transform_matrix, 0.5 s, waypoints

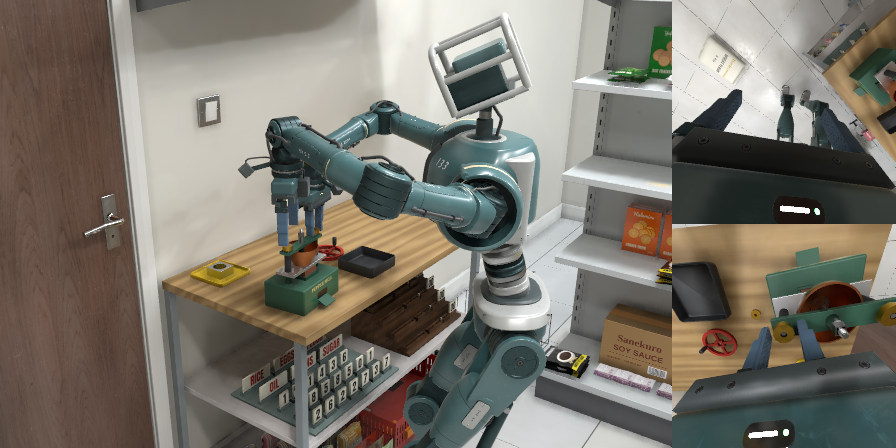R 451 -201 186, 0 0 -100, 37 93 0, 37. L 442 238 354, 0 0 -100, 0 -100 0, 110. Base. Camera 181 1635 904, 11 -93 -35, -99 -11 0
right matrix: -0.930 0.368 -0.001 0.451 0.368 0.930 -0.001 -0.201 0.001 -0.001 -1.000 0.186; gripper: 0.037
left matrix: 1.000 -0.001 0.000 0.442 -0.001 -1.000 0.001 0.238 0.000 -0.001 -1.000 0.354; gripper: 0.110
base: 0.000 0.000 0.000

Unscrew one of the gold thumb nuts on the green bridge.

right matrix: -0.064 0.998 -0.002 0.451 0.998 0.064 0.000 -0.200 0.000 -0.002 -1.000 0.186
